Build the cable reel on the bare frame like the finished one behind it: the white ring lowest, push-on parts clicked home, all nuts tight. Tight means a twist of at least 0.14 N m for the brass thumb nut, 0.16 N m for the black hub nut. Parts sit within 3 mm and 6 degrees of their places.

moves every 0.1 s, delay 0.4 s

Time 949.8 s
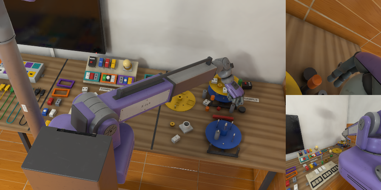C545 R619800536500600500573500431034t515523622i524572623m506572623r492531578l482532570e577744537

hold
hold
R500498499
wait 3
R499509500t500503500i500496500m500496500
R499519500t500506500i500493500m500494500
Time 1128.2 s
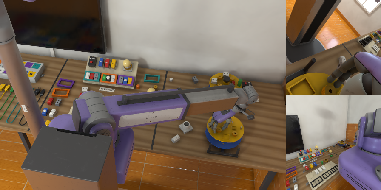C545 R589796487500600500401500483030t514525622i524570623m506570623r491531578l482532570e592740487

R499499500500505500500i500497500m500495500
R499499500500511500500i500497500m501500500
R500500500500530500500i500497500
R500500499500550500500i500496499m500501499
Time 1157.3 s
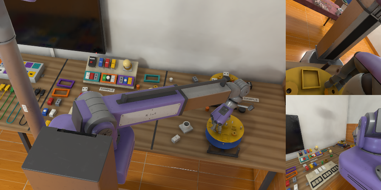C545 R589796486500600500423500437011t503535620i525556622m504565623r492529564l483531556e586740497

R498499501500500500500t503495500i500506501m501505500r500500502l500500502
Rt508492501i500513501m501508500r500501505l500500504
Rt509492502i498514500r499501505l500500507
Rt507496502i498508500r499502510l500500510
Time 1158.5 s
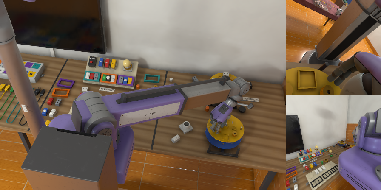C545 R589793487500600500424500435037t514523622i524573623m507576623r491531577l482532566e586738497

R472499534500456499500
R472499533500456499500
R473499533500456500500
R473499533500456500500
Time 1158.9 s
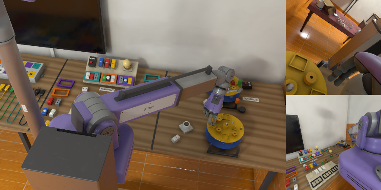C545 R581788497500600500458500409037t515522622i524573623m506574623r491531578l482532570e572733509

R473500534501456500500
R472500533501457500500
R472500533501456500500
R473499533500457500500
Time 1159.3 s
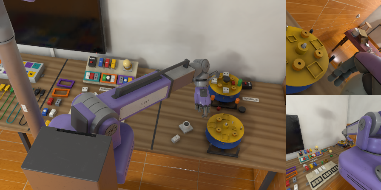C545 R571788511500600500516500401037t515522622i524573623m507574623r491531578l482532570e548732520

R473499533501456500500
R473499533501456500500
R473500533501456500500
R473500533501457500500
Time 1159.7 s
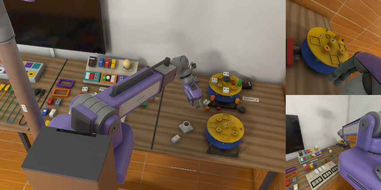C545 R561788524500600500568500426037t515522622i524573623m507574623r491531578l482532570e527732523

R473500533501456501500
R474499533501456501500
R474499533501456501500
R474500533502456501500
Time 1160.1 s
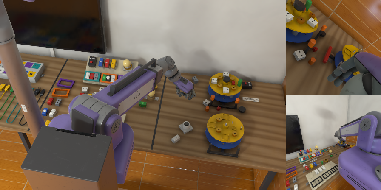C545 R551788537500600499597499476037t515522622i524573623m507574623r491531578l482532570e511731521

R474500533502456501500
R474500533502456501500
R474499534501456501500
R475500534501457501500
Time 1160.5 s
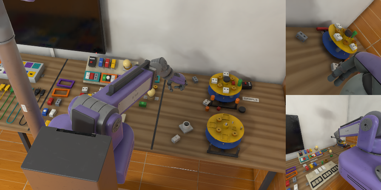C545 R541788550500600498594500534037t515522622i524573623m507574623r491531578l482532570e504731517

R475503534501456501500
R474508533501456502500
R475517533501457502500
R477526531501460502500
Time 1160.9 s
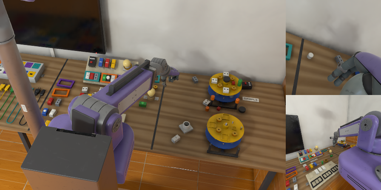C545 R532788561501600499566500575037t515522622i524573623m507574623r491531578l482532570e504731518

R482535525501469502500
R487539517501478502500
R493539509501488502500
R497532504
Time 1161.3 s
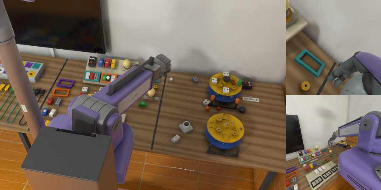C545 R522791574501600499514501599037t515522622i524573623m507574623r491531578l482532570e509734526

R500518501500498501500
R501507499
hold
R500499499
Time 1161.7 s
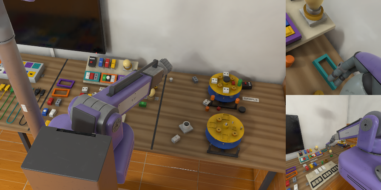C545 R517807582501600500481500598037t515522622i524573623m507574623r491531578l482532570e513746535

hold
hold
hold
R501499499
hold
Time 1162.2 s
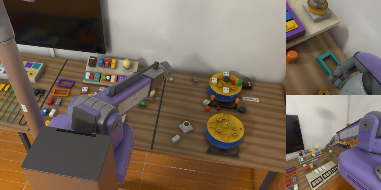C545 R517810582500600500480500598037t515522622i524573623m507574623r491531578l482532570e514751536

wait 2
R500508499t500502500i500497500m500498500
R500516499t500504500i500494500m500495500
R500518499t500504500i500494500
R500513500t500504500i500494500m500495500
R500506500t500504500i500494500m500495500
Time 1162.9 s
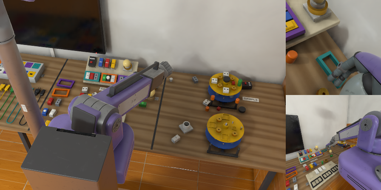C545 R517810582500600500480500598037t515522622i524573623m507574623r491531578l482532570e514751536

Rt500504500i500494499m500495500
Rt500504500i500494499m500495500
R500499499t500504500i500498500m500495500
Rt500499500i500502500m500495500
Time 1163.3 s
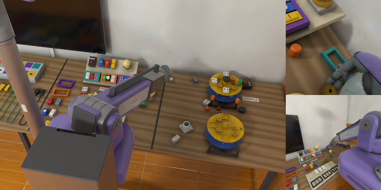C545 R517816582500600500480500598026t515526622i524566623m506568623r491531578l482532570e514756536

Rt500503499i499500500m500499499
Rt501509497i499497499m500497498r500499497l500500499
Rr500499496l501499496
Rt500507498r500499496
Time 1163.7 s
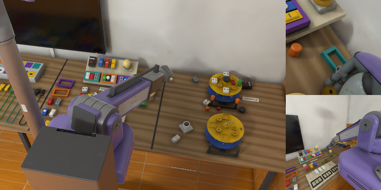C545 R517816582500600500480500598019t515528622i524562623m507563623r491531578l482532570e514756536

R500493499t500508498i500496499m499496498r500499496l502499496
R500481499m499495498r500499496l501500496
R502465498r500499496l501500496
R504450496501499500500t501509498r500499496l501500496
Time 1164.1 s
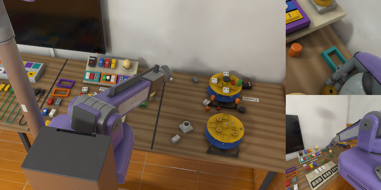C545 R517816582500600500480500598018t515530622i523563623m507563623r491531577l482532568e514756536

R513443489500495500500r500499496l501500496
R525444479500490500500
R538456468500485500500t501511497i499495499m500494498r500499496l500500497
R548472459500481500500t501512496i499494499m500493498r500500496
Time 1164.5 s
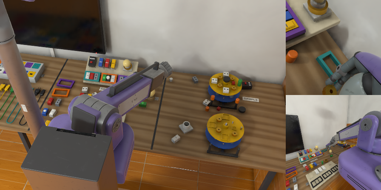C545 R517808582500600500480500598018t515530622i524562622m506563622r492530572l483531562e514751536

R553487454500478500500r500500496
R556495452499477500500t501513496i499493499r500500497
R557499452499477500500m500492497r500500497
R557500452499477500500
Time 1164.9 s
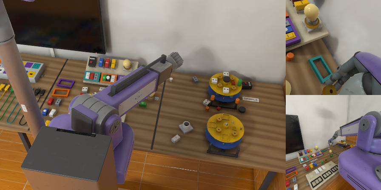C545 R527789573500600500466500594017t515530622i524562623m506563623r492528568l484531558e523734530

R557500452499477500500
R557500452499477500500
R556500452499477500500
R556500452499477500500
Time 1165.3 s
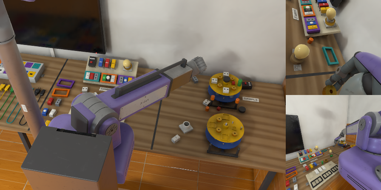C545 R547787555500600500440500580017t515530622i524561623m506563623r492528565l483531557e545731520

R557500452499477500500
R557501452499477500500
R557501452499476500500
R556500452499477500500
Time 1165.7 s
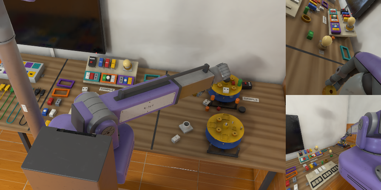C545 R568787536500600500420500559017t515530622i524561623m507563623r492528565l483531556e569732511

R555500453499477499500
R552500456499479499500
R542505464499482500500
R530513474499488500500
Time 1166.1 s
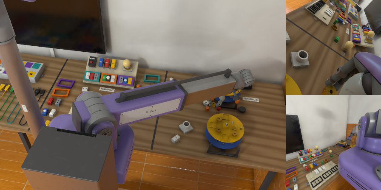C545 R589787518500600500405500533017t515530622i524561623m507563623r492528565l483531556e591732503

R515516486500493500500
R506510494500497499500
hold
hold
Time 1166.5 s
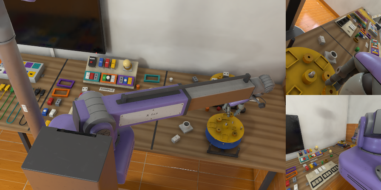C545 R607788502500600500400500508017t515530622i524561623m507563623r492528565l483531556e610733495

hold
Rt503513496
hold
R499499501
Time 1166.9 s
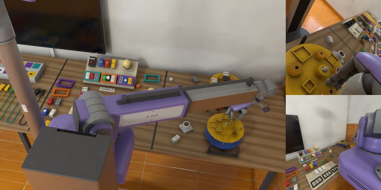C545 R609791500500600500400500504017t515530622i524561623m507563623r492528565l483531556e614736494

hold
hold
R499499500
hold
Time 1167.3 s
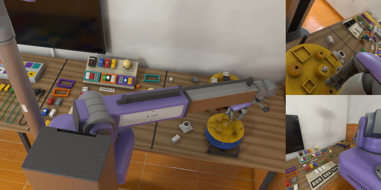C545 R609791500500600500400500504017t516530622i524561623m507562623r492528565l483531556e614736494

hold
R498501500499499500500
R497504500498498500500
R497506500
R498506500498499500500t501514496i498495499
R499506499
R499506499
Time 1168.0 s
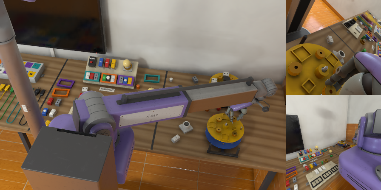C545 R609792500500600499400500503017t516530622i524561623m507562623r492528565l483531556e614737494

hold
R500501500
hold
hold
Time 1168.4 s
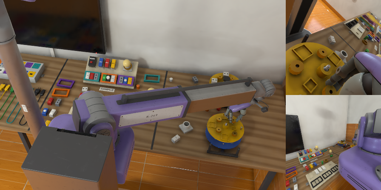C545 R609794500500600497400500502017t516530622i523561623m507562623r492528565l483531556e613739496

hold
R499499500502512500500
R500499499503525500500
R500499499502543500500
R500499499501557500500
R499499500501565500500
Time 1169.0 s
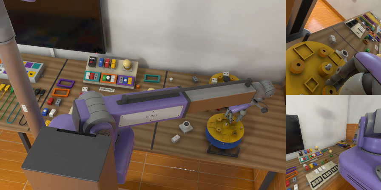C545 R609795500500600497400500502017t515530622i523561623m507562623r492528565l483531556e614740496

R499499499501568499500
R499499499500568499500
R499499500500567500500
R499500500501568499500
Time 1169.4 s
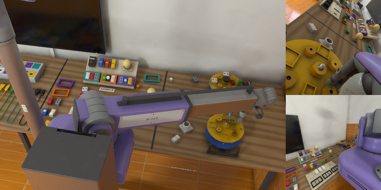C545 R609795500500600499412500548017t515530622i523561623m507562623r492528565l483531556e612740483

R499500499501567499500
R499499499500566499500
R499500499500564499500
R499500500500560498500
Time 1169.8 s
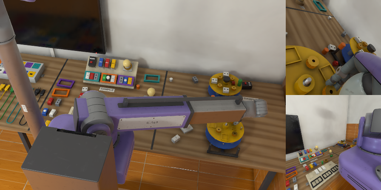C545 R609795500499600499471501596017t515530622i523561623m507563623r492528565l483531556e594739468

R499500500500556498500
R499499500499553499500
R499500500499552499500
R499500500499551499500
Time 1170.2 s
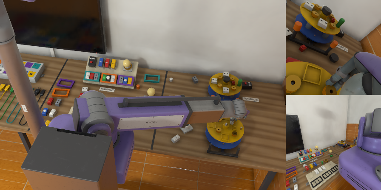C545 R609795500498600500563501577017t515531622i523562623m507563623r492528565l483531556e572738469

R499500500499556499500
R500500499498561500500
R500500499498566500500
R500499499498567500500
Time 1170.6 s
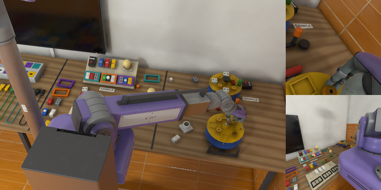C545 R609795500499600501598501517017t515531622i523562623m507563623r492528565l483531556e561738481

R500500500498568500500t501513496
R499500500498567500500
R499499500499567501500
R499499500499568501500
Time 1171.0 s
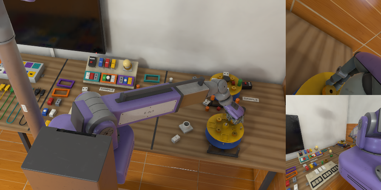C545 R609795500499600502588501453017t515531622i523562623m507563623r492528565l483531556e563739499

R500500499499568502500
R500500500499566502500
R500499500500549502500
R500499500500526501500
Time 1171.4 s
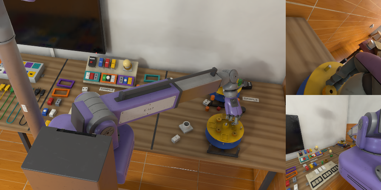C545 R609795500501600501519501402017t515530622i523562623m507563623r492528565l483531556e581739514

hold
hold
R499499500500498500500t502512496i500496499
R499499500500497500500t501505499i500498500m500496499r500500499
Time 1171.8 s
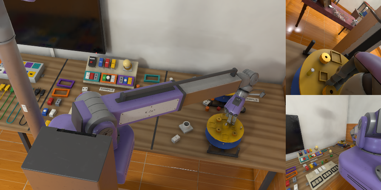C545 R609796500501600500433500426017t514530622i523561623m507563623r492528565l483531556e603740512

R499499500500496500500t500499500i499500500m500501500r499500500l499500500
R499499500500495500500i499501500r499500500l499500500
R499500500500491500500m500501500r500500499l501500500
R499500500500485500500t500499500i500501500m500501500r501500500l501500500
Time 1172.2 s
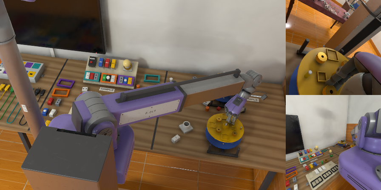C545 R609795500500600500428500431017t514530622i523561623m507563623r492528565l483531556e604740511

R499499500500468500500t500498500i500502500m500502500
R499499500500451500500t500495500i500507500m500505500r500500502l500500502
R499499499500439500500i501508500m500505500r499501506l500500505
R499499500500437499500t500498500i501505500l499501510
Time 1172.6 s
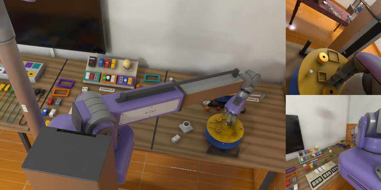C545 R609795500500600500434500425020t514528622i523563623m507564623r491528565l483531556e602740512

R499499499500437499500r500500505l499500507
R498499500500436499500r500500505l500500503
R499499499500436499500r500501503l500500505
R499498500500436499500r499502505l500501506
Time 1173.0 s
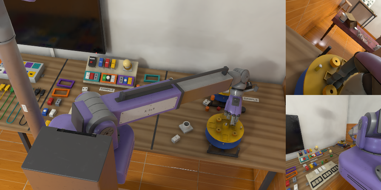C545 R609796500499600501483501401029t514524622i523569624m507569623r492528567l483531558e589740515

R499498499500437498500t501501500
R498499499501437499500r500501502
R499500499501440499500
R500499499502444499500l500501501
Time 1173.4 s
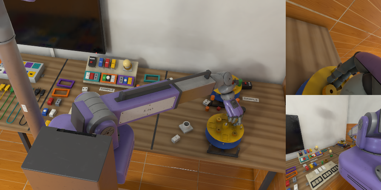C545 R609796500499600500562501421031t514524622i524571623m507570623r492529574l482531565e569739506

R500499499502447499500
R500498498501448499500
R501498499501448499500
R501498500501444500500
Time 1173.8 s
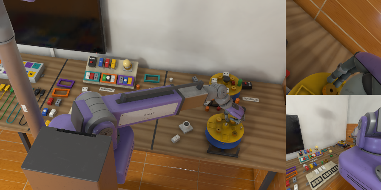C545 R608796500498600499598501482031t515525622i524571623m507570623r491531578l482532570e560738488

R501499500502440501500t498498500
R500499500502437501500
R500498500502436501500
R500499500502435501500
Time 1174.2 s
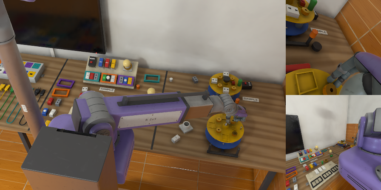C545 R608796500499600499587501549029t516526622i524571623m507570623r492531578l482532570e565738474

R501499500501435501500
R501499500501436501500
R500498500500436501500
R500499500500436501500
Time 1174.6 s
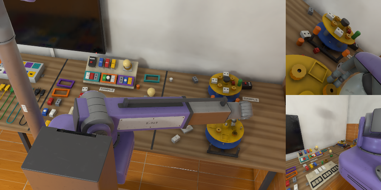C545 R608796500500600499527501596030t515525622i524571623m507570623r492531578l482532570e584739467

R500499500499436501500
R500499500499436501500
R499498501499441501500
R499498501499462502500
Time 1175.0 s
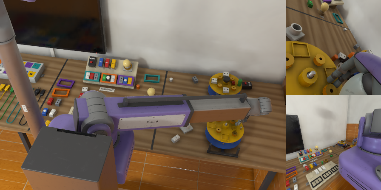C545 R609796500501600500438501579031t515525622i524571623m507570623r492531578l482532570e604740474

R499498500
hold
hold
Rt500501500i500497500m499499500
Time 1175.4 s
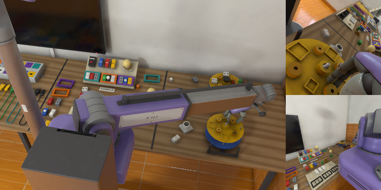C545 R609796500501600501400501508031t515525622i524571623m507570623r492531578l482532570e613740493

R499499500500501500500t500505500i500494500m499495500
R499499500500502499500t500506500i500493500m500494500
R500499500500503499500t500506500i500492499m500494500
R500499499500503500500t500502500i500493499m500494500
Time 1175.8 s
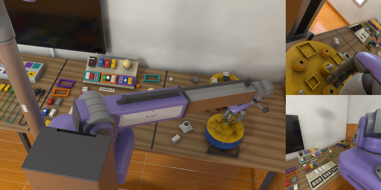C545 R609796500500600500400499494031t515525622i524571623m507570623r492531578l482532570e613740497

R499499499500503500500t500500499i500497500m500499500
R499499500500503500500t501509497i499496499m500495498r500500498l501500499
R499499500500505500500t502518494i498494499m500493497r500499496l501499496
R500499500500511500500t503524491i498490497m499489495r500499496l502499496
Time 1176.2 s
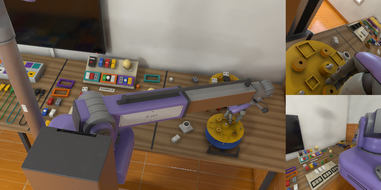C545 R609795500500600500400500496019t515529623i524563623m506565624r492531578l482532570e613740496

R499499500500529500500r500499496l502499496
R499499500500548500500i498489497m499488495r500499496l502500496
R499499499501560500500t503521492r500499496l501499496
R499499500501563500500r500499496l501499496
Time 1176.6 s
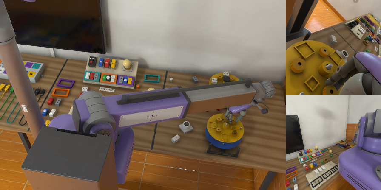C545 R609796500500600500400500502017t514531622i524561623m506563623r492531576l482532568e613740495

R499499500501565499500r500499496l500499496
R499499500500565499500r500499496
R499499500500564499500r500499496l500500498
R499499500501565500500r500499496l500501498
